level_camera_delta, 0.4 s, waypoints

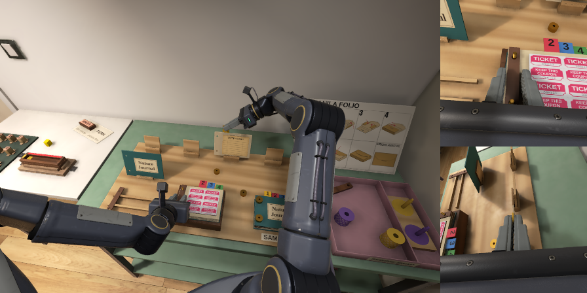R 26 545 647, -82 57 -4, 14 26 95, 2. L -137 625 371, 10 61 79, 99 0 -13, 22. Base. Camera 713, 0 71 70, 100 0 0

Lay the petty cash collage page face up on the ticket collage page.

R500489498500500500498 L487480501 B500500500
